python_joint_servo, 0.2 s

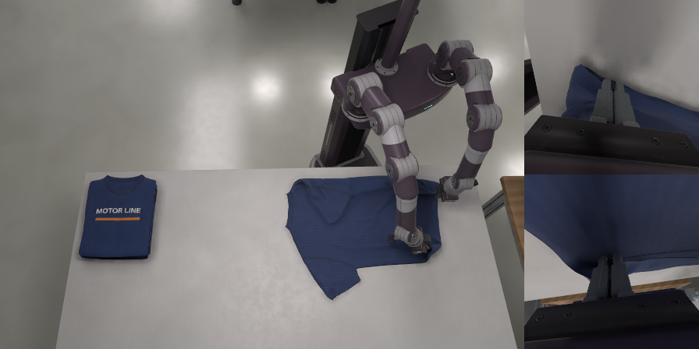R joints 5 78 24 47 66 37 -128, 581 -111 25, 23 53 -81, -92 40 0, 8. L joints -20 63 24 74 -1 28 -93, 420 59 39, -16 7 -98, 90 -40 -18, 6. Torso joints 839. Base. Camera 772 -895 1732, -40 17 -90, 41 91 -1
right.servo_j([0.087, 1.366, 0.426, 0.824, 1.149, 0.648, -2.235])
right.gripper.move(0.008)
left.servo_j([-0.352, 1.103, 0.424, 1.297, -0.016, 0.494, -1.626])
left.gripper.move(0.006)
torso.move(0.839)
base.move(0.000, 0.000, 0.000)

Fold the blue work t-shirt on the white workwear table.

right.servo_j([0.086, 1.366, 0.424, 0.824, 1.146, 0.648, -2.231])
right.gripper.move(0.009)
left.gripper.move(0.005)
